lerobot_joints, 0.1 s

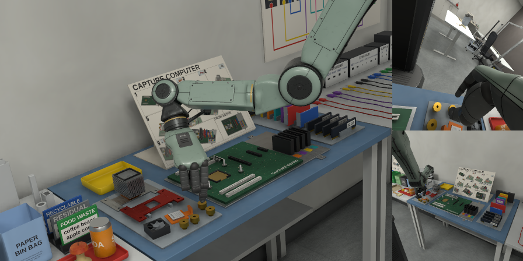R joints -33 23 69 32 -111 -117, 410 323 889, 0 -1 -100, -92 40 0, 16, tips 19 31 148, 20 80 150, 8 52 90, -13 48 80. Torso joints 788. Base. Camera -511 1007 1493, 74 -56 -36, -63 -76 -11
{"j1.pos": -33.1, "j2.pos": 23.3, "j3.pos": 68.7, "j4.pos": 32.3, "j5.pos": -111.2, "j6.pos": -116.5, "grip.pos": 14, "thumb_x.pos": 19.4, "thumb_y.pos": 31.2, "thumb_z.pos": 148.2, "index_x.pos": 20.2, "index_y.pos": 80.1, "index_z.pos": 149.5, "middle_x.pos": 7.9, "middle_y.pos": 52.4, "middle_z.pos": 89.7, "ring_x.pos": -13.4, "ring_y.pos": 48.4, "ring_z.pos": 79.9, "t1.pos": 788.3, "forward.pos": 0.0, "left.pos": 0.0, "turn_left.pos": 0.0}

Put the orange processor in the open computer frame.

{"j1.pos": -32.5, "j2.pos": 28.8, "j3.pos": 58.1, "j4.pos": 29.0, "j5.pos": -109.5, "j6.pos": -125.1, "grip.pos": 3, "thumb_x.pos": 19.4, "thumb_y.pos": 32.2, "thumb_z.pos": 148.2, "index_x.pos": 20.2, "index_y.pos": 80.1, "index_z.pos": 150.5, "middle_x.pos": 7.9, "middle_y.pos": 52.4, "middle_z.pos": 88.7, "ring_x.pos": -13.4, "ring_y.pos": 48.4, "ring_z.pos": 78.9, "t1.pos": 788.3, "forward.pos": 0.1, "left.pos": 0.0, "turn_left.pos": 0.0}
